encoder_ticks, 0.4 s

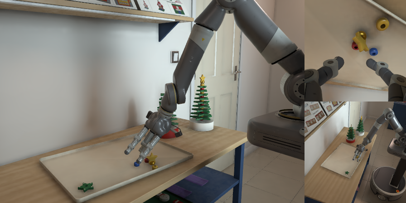R joints -33 33 3 124 63 -9 -140, 530 308 72, 43 19 -88, -42 91 -1, 48, tips 0 -37 176, 30 124 157, 0 35 178, -30 123 158. Torso joints 731. Base. Camera -318 916 482, 78 -59 -20, -60 -80 -1
1671,2420,2084,3458,2766,1943,458,48,0,-37,176,30,124,157,0,35,178,-30,123,158,731,0,0,2048

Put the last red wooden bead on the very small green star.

1701,2430,2115,3456,2740,1928,480,48,0,-37,176,30,124,158,0,34,178,-30,126,156,731,0,0,2048
